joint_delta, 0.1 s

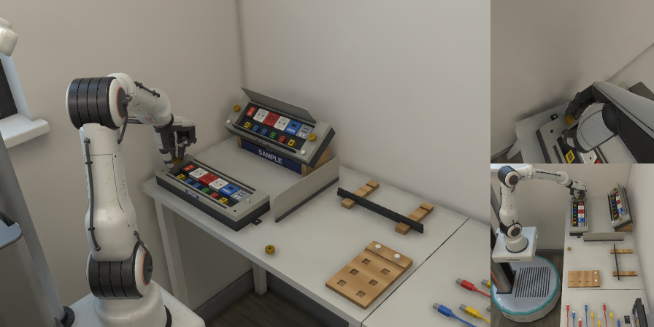R joints -42 9 112 -19 23 13, 510 412 80, 2 2 -100, 83 56 3, 36, tips 22 41 177, 36 98 179, 9 100 180, -14 57 94, -30 55 84. Torso joints 385. Base. Camera -304 -835 929, 57 64 -52, 71 -70 -8

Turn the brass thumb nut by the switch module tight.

R504500503497507500483t499500500i498494499m499487496r500500500l500500500 B500500500
